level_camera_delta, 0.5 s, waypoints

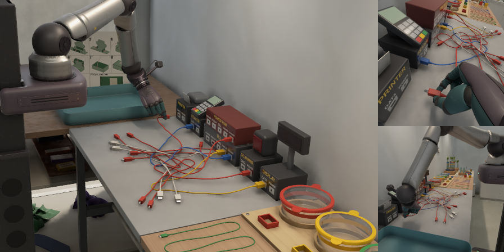R -74 753 2065, 39 91 15, 37 0 -93, 1, tips 15 35 124, 16 57 125, 6 45 63, -10 43 56, -22 42 51. Base. Camera 799, 1 36 93, 100 -4 0

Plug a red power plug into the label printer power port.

R530511512500500500499t503515495i503484494m500500500r500500500l500500500 B500500500
